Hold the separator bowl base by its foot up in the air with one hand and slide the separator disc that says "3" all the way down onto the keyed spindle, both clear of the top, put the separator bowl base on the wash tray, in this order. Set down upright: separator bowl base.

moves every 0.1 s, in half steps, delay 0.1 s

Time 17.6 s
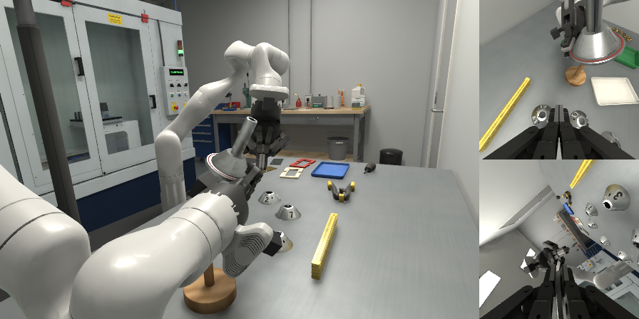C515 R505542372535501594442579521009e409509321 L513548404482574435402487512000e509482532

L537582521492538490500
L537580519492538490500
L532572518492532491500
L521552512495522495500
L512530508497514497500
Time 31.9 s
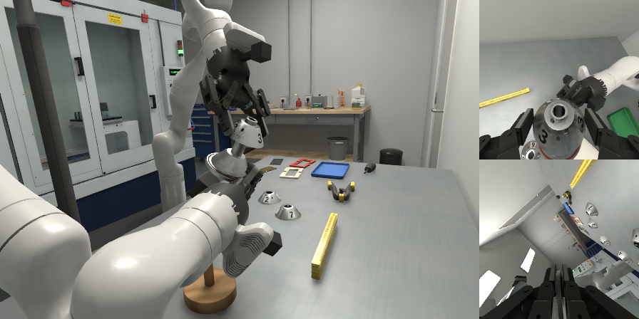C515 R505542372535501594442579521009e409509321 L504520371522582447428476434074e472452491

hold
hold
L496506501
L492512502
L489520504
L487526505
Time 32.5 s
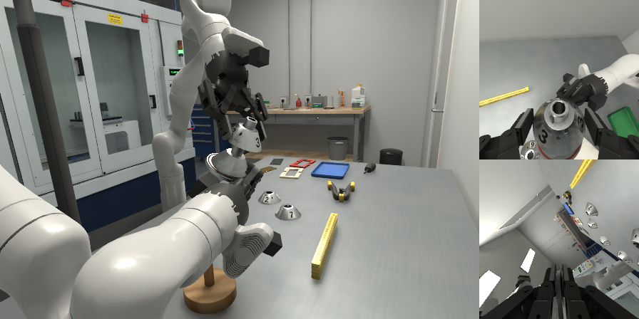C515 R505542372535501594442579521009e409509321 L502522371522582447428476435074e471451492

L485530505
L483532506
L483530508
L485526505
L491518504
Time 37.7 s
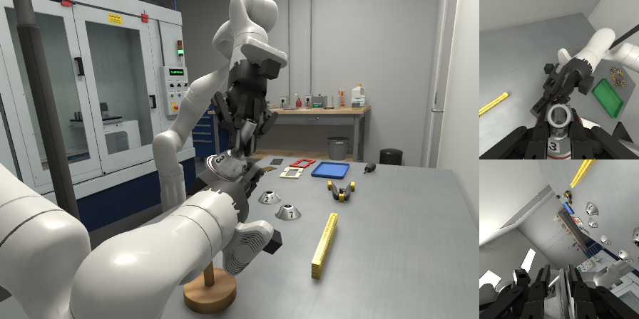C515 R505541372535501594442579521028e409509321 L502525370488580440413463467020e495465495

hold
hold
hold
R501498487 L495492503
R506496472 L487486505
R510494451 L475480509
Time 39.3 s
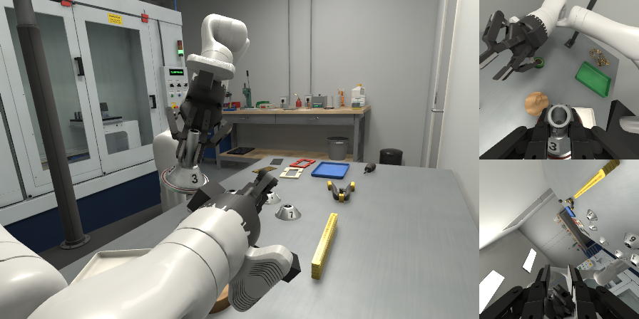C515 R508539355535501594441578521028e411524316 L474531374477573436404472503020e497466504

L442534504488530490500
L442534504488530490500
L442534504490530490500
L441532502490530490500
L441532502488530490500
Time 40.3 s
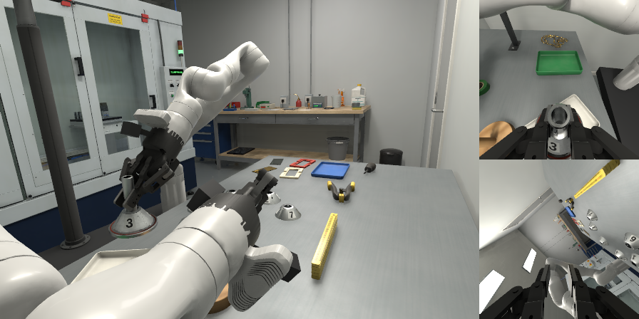C515 R508539355535501594442578521028e411524316 L442552375455565439418498558020e512483492

L486556503498506498500
L495544503
L500528502
L500514502
L500506500
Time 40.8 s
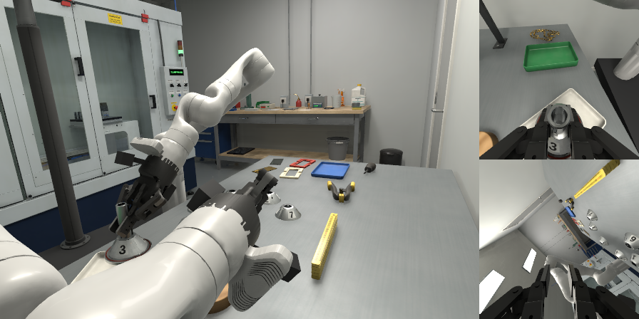C515 R508539355535501594442578521028e411524316 L439565376453565440421500562020e514486488

hold
hold
hold
L502506502
L502516502
L500528502
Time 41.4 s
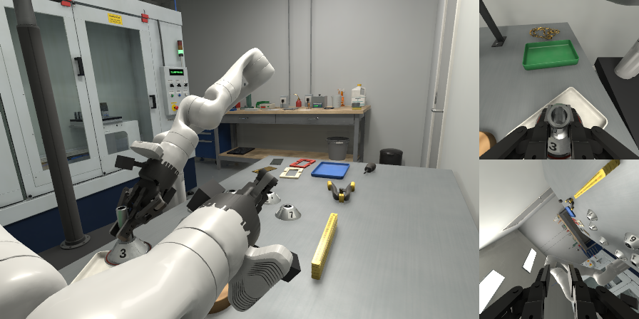C515 R508539355535501594442578521028e411524316 L439567376453565440421500562020e514487487

L500534500
L500530500
L502520500
L502512502
L500506502
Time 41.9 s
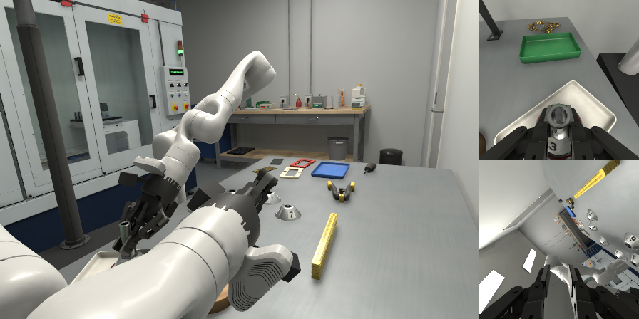C515 R508539355535501594442578521028e411524316 L440575375453565440421500562020e515489484

hold
hold
L498502500500500500525
hold
hold
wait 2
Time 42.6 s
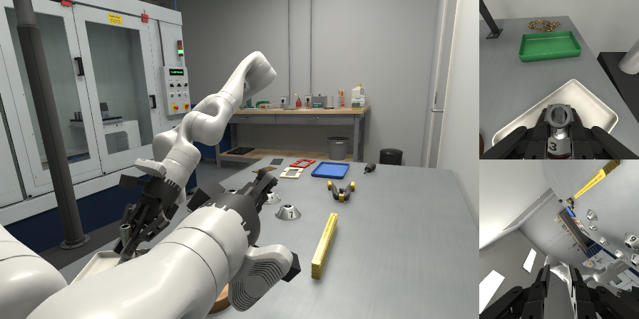C515 R508539355535501594442578521028e411524316 L439575375453565440421500562023e515489483

hold
hold
hold
R500500500500500500540 L503494503500500500506
R500500500500500500540 L506480507
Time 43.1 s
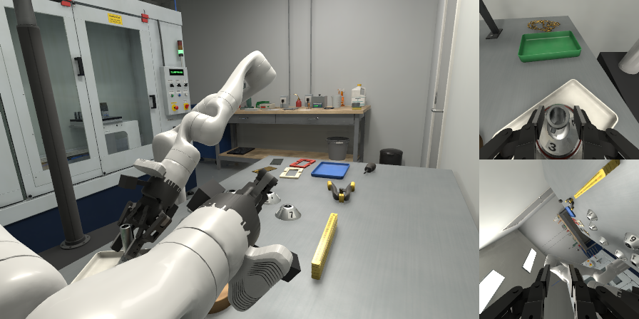C515 R508539355535501594442578521028e411524316 L439575376453565440421500562051e515489484

R500500500500500500540 L508460510500500500514
R500500500500500500540 L513440514
R500500500500500500540 L514428517500502500521
R500500500500500500540 L514424517
R500500500500500500531 L511436514500500500513
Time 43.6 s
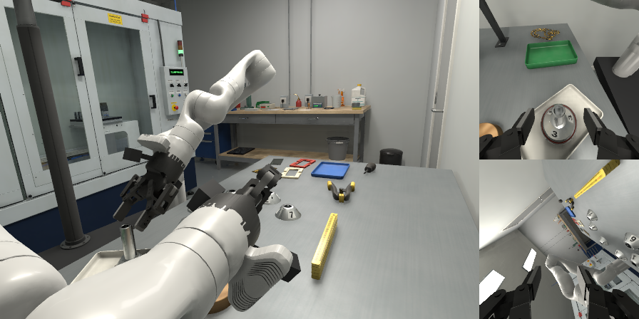C515 R508539354535501594442578521069e411524316 L443558380453565440422501562080e515486496

L510454508
L505472505
hold
L500498500
hold
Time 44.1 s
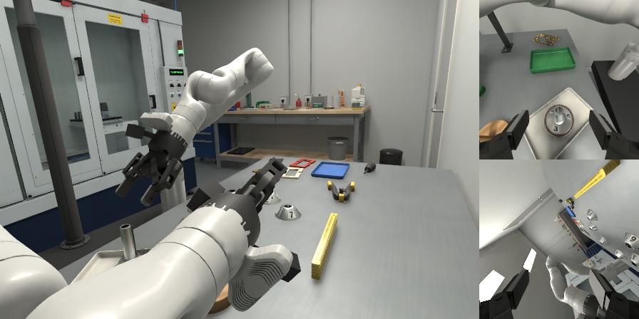C515 R508539355535501594442578521085e411524316 L444551382453565440421500562085e514484499

hold
hold
hold
hold
hold
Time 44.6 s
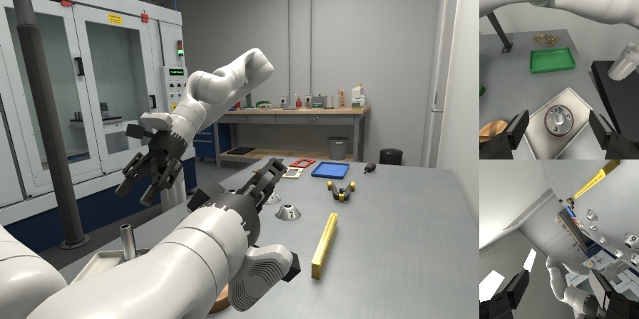C515 R508539355535501594442578521085e411524316 L444551382453565440421500562085e515484499

hold
hold
hold
hold
hold
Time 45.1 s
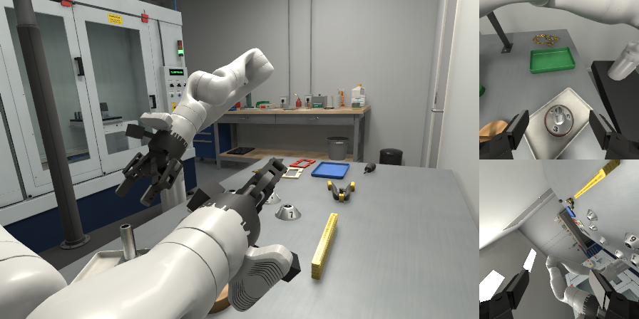C515 R508539355535501594442578521085e411524316 L444551382453565440421500562085e515484499

done
